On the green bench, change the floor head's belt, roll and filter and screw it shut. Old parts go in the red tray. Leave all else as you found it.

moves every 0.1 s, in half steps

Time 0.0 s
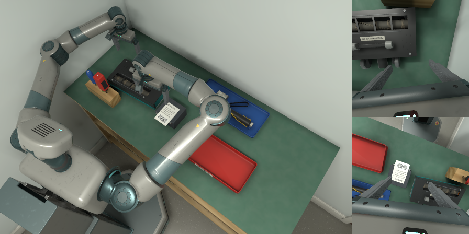C563 R456774414500600500412500547128e520710358 L414799502500600500412500547128e341741459

R500498497 L500498497
R500494497 L500494497
R500484497e500490503 L500484497e508488500
R499468499e500474503 L500468497e507472499
R499452499e500458503 L500450497e507456499
R497436497e499446501 L497436497e508446500
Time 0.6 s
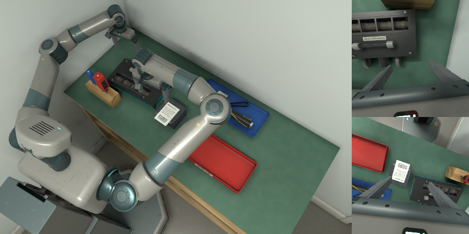C563 R456770414500600500412500547128e520706358 L414795502500600500412500547128e342737459

R500434497e499444501 L499432499e508442500
R500434497e499444501 L499432499e508442500
R500440497e500446503 L500438497e510444499
R500442497e500446503 L500440497e508444500
R500440497e500446503 L500440497e508444500
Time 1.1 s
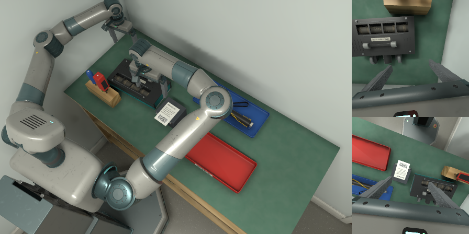C563 R456758414500600500412500547128e520694358 L414782503500600500412500547128e342725459

R500440497e500446503 L500440497e508444500
R500440497e500446503 L500440497e508444500
R499440499e500446503 L500440497e508444500
R499442499e500446503 L500440497e508444500
R499450499e501450504 L500448497e507448499
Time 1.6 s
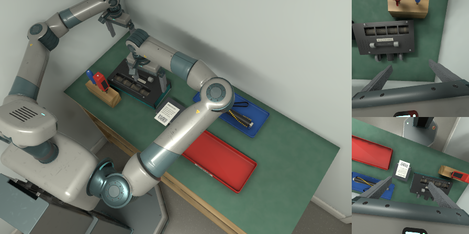C563 R456746414500600500412500547128e520682358 L414771502500600500412500547128e342713459

R500462497e501460504 L500462497e506460500
hold
hold
L499496499
hold
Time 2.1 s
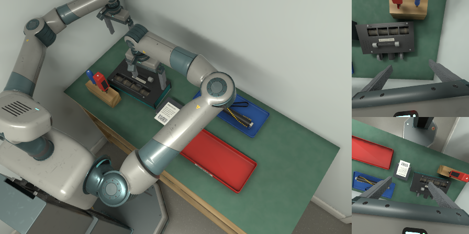C563 R456741414500600500412500547128e520677358 L414766503500600500412500547128e341708459

hold
hold
L499496496
B500498496
B500493487
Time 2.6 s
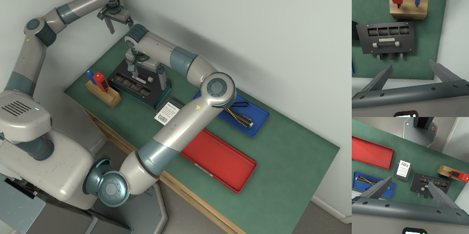C563 R457741413500600500412500547128e521677358 L416766502500600500412500547128e342708459

B499486474
B498478462
B497472451
B497467441
B496463433
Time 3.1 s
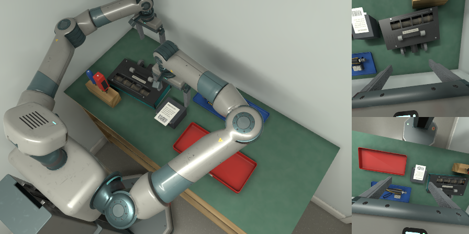C563 R485741391500600500421500562128e536677329 L460766485500600500421500562128e375708456

B495460427
B494458423
B494457421
B494457421
B495458423
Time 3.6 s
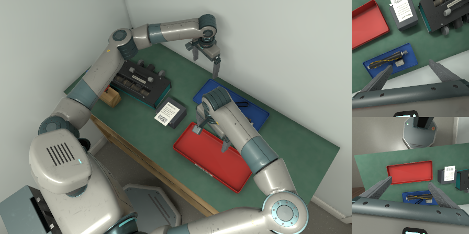C563 R521741343500600500442500581128e553677271 L523766441500600500442500581128e433708437

B495460427
B496463433
B497468441
B498473450
B498479461
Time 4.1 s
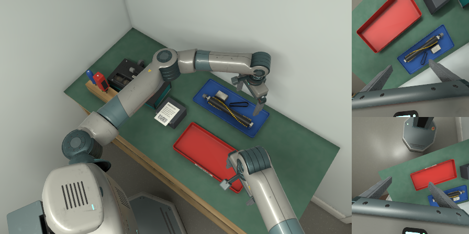C563 R540741300500600500461500592128e555677221 L563766396500600500461500592128e476708410

B498486474
B499493487
hold
hold
hold
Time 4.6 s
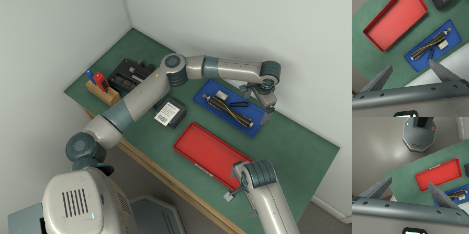C563 R541741295500600500464500593128e553677210 L568766389500600500464500593128e484708403

hold
hold
hold
hold
hold
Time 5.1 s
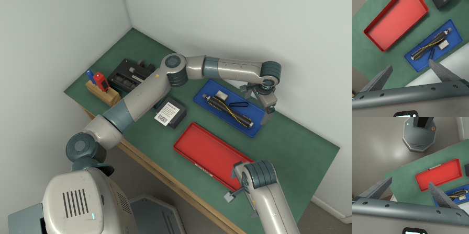C563 R541741294500600500464500593128e553677210 L568766388500600500464500593128e484708403

L497494500500500500460
L493478499500500500460
L483458503500498500460
L450446512500496500482
L412446524500492500500
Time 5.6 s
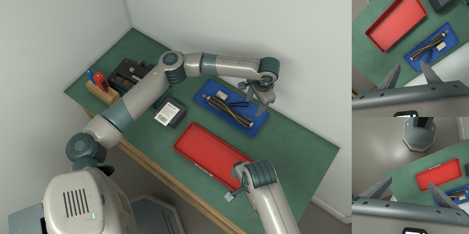C563 R542741294500600500464500593128e553677210 L564760389500600500463500593070e482706405

L372460538500490500500
L348476545500488500500e376498590
L334488548499486501500
L330496549499486501500
L328498547499486501500
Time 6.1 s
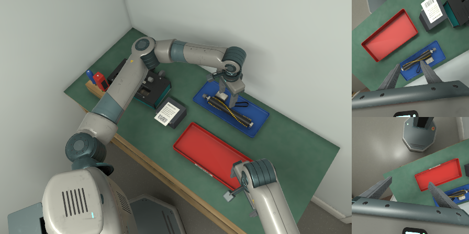C563 R541741294500600500464500593128e553677210 L534756399501600500455500589070e457705422

L328500547499486501500
L328500547500486503500
L328500547500486503500
L328498547500486503500e338504529
L328498547499486501500
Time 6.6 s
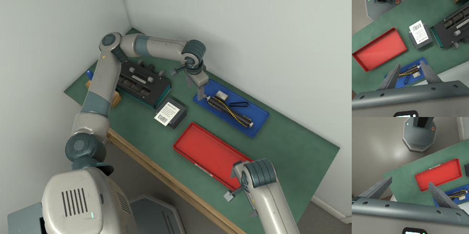C563 R541741294500600500464500593128e553677210 L501757409501600501446500584070e424708433

L328498547499486501500
L328500547499486501500
L330500549500486503500
L331498547500486503500
L331498547500486503500
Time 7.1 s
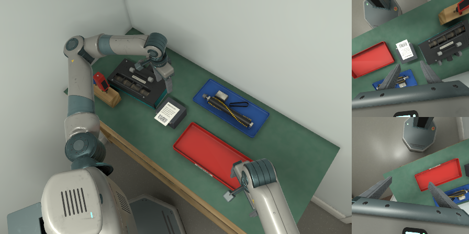C563 R541741294500600500464500593128e553677210 L470757418501600500439500579070e388709432

L331498547499486501500e334514453
L331498547499486501500e339518442
L331498547499486501500e347522432
Re500500503 L331498545500484503500e352508420
L331500545501484501500e355478406
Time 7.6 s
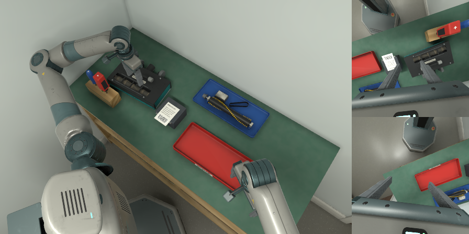C563 R541741294500600500464500593128e553677210 L433757429501600499431501572070e355713420

L331498545501486501500e358446395
L331496547501486501500e373426390
L333494549501486501500e392434393
L338496549501486501500e408460400
L355508544501488501500e432482419
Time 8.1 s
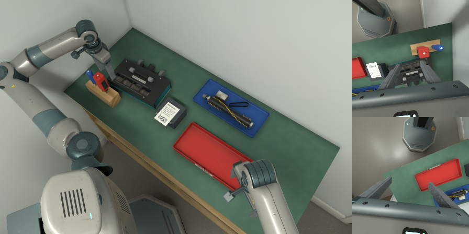C563 R541741294500600500464500593128e553677210 L400757439501600499424501565070e329702398

L378520535501490501500e448496436
L418530522e468504459
L452532511501496501500e479510476
L479524501e490510490
Le499504499
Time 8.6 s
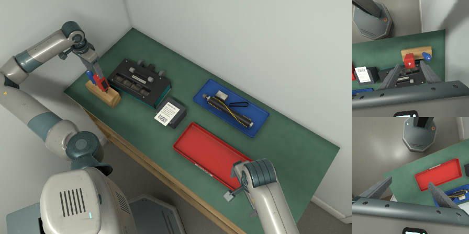C563 R541741294500600500464500593128e553677210 L387763443500600500422500562070e322703389

L499504499
hold
L500498497
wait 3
L497496494
hold
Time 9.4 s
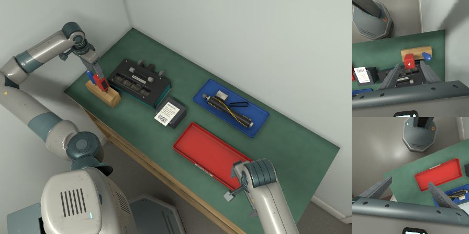C563 R541741294500600500464500593128e553677210 L387763443500600500422500562070e322703389

hold
L499496496
hold
hold
L503510497
L503522497
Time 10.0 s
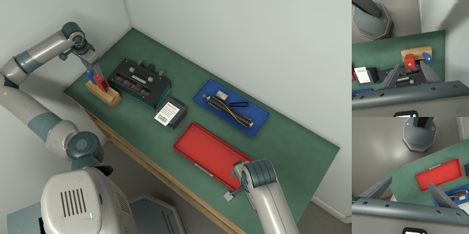C563 R541741294500600500464500593128e553677210 L387763443500600500422500562070e322703388

L506530497
L503530497
L503534497
L500542497
L500560497e500518503
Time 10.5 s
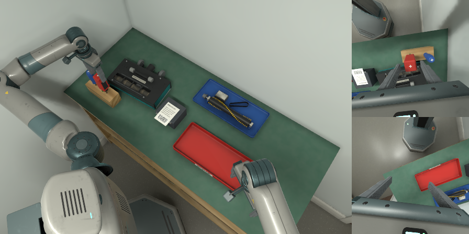C563 R541741294500600500464500593128e553677210 L388770443500600500422500562070e322704389

L499576499e503520506
L499584499e504522507
L499580499e503518506
L499564496e503518506
L499546496
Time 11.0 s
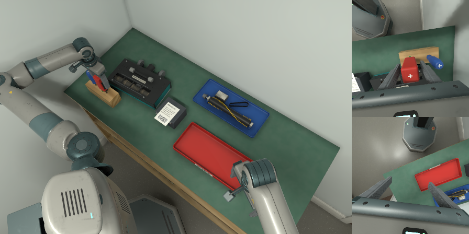C563 R541741295500600500464500593128e553678210 L388786443500600500422500562070e322708390

L499526496
hold
hold
hold
L499498499500500500460
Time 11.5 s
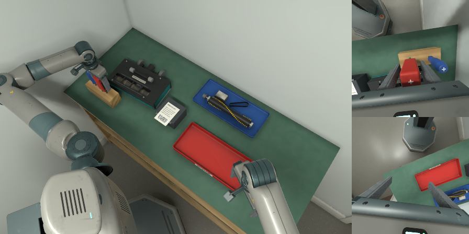C563 R541741294500600500464500593128e553677210 L388789443500600500422500562070e322709390

L499498499500500500460
L499498499500500500460
L500498497501502499460
L500494497501500499490
L500480497500500500490
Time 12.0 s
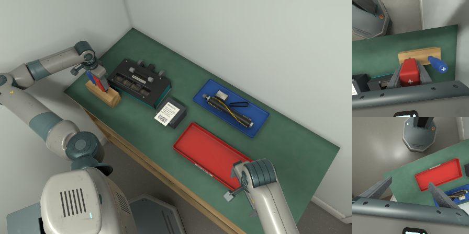C563 R541741294500600500464500593128e553677210 L387789443500600500422500562042e322709390

L500460497500500500490
L500432497
L500412497e499482496
L499400496e499482496
L499402496e503484500
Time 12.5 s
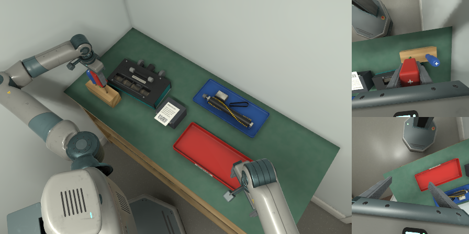C563 R541741294500600500464500593128e553677210 L388777443500600500422500562042e322706389

L497420497e500490500
L499442499e504490504
L499464499
hold
hold
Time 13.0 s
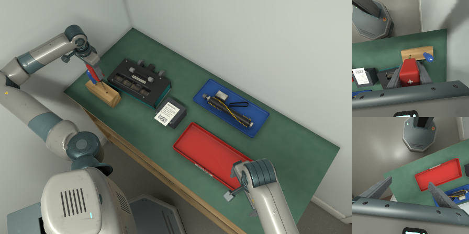C563 R541741295500600500464500593128e553677210 L387767443500600500422500562042e322704389

hold
hold
R490504510507512504464 L517496483499502499500
R481512527513524510500 L540494467497502497500
R467526549522546520500 L576494440496506496500
R457536570529562527500 L603492419493508496500e528506540
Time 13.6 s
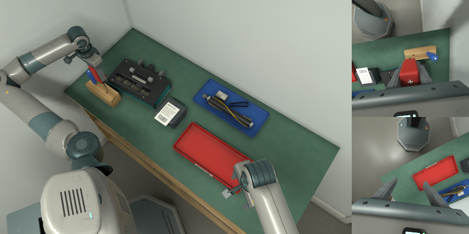C563 R539743298496600505475494597092e554679210 L393766439501600499423501563042e323703390

R444544588535578539500 L627494401490510493500e543510556
R437546601536586549500 L638492393490510493500e556514569
R434546607535590558500 L644494387489512491500e571514579
R434546610532588567500 L644492384489512491500e582514584
R434544607527584571500 L646492383489512491500e601514592
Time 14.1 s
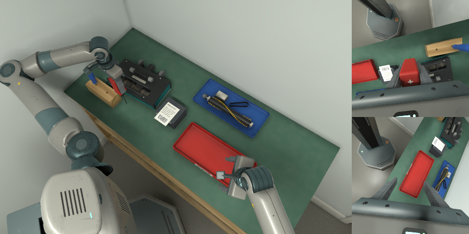C563 R527753318476590536536474590092e558693210 L420766419505600493428508569042e334705404

R435540602523578575500 L646492383489512491500e615512595
R441534591519568571500 L648492383489512491500e635514598
R451528579515556564500 L648492383489510491500e647520597
R464522558511540551500 L648492383490510490500e663524590
R474516539508528537500 L648490383489510489500
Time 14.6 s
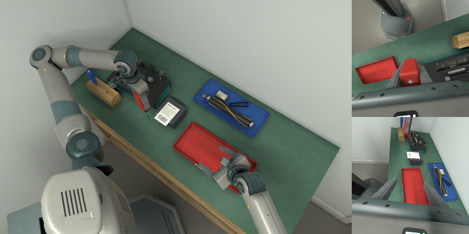C563 R516760336460570560580493560092e559710212 L449765397509599486434517573042e361709423

R484508521505516523500 L647490382490512490500
L647490382489512489500
L647490382490512490500
L648490383490510490500e705522526
L648490383492510489500e705522510
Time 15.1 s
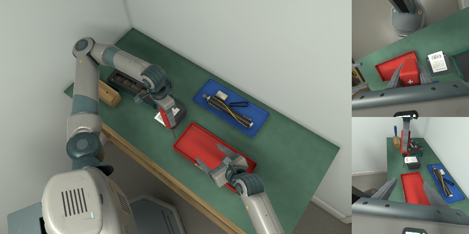C563 R515761340458564564584501554092e559714213 L479764374513597479441525577042e400714434

L646490386492510489500e694514495
L631492394492510489500
L614492408493508490500
L589494430494506491500
L563494450
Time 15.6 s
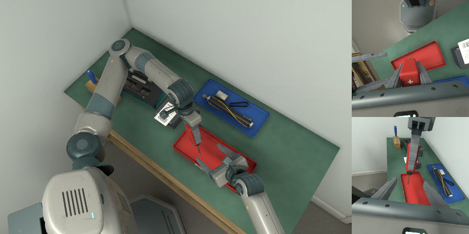C563 R515761339458564564584500554092e559713213 L504763355518595473448532579042e433717431

L536494471
R494500500
R489510511 L504496493499502499500
R481524524 L500496497
R471540539
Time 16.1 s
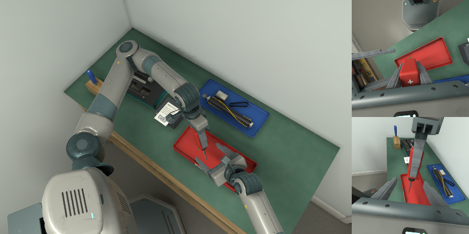C563 R513763341458564564584500554092e559714215 L509763351519594471449534579042e438717430

R465550548
R467546546
R473536535
R483520520
R490508507501500499465
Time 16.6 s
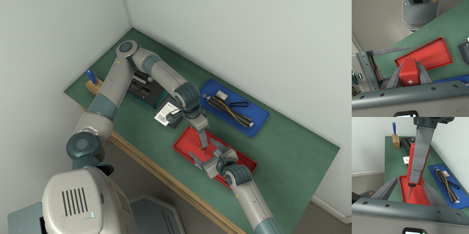C563 R508771350458564564584501554092e559718225 L509763352519594471449535579042e438717430

hold
hold
R497498497500500500500
hold
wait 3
R497496494
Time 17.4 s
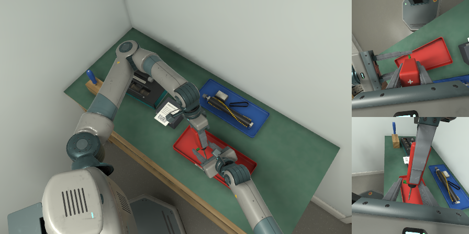C563 R508771350458564564584500554057e559718225 L509763351519594471449535579042e438717430

hold
R497496494
hold
hold
R499498496500500500515
hold
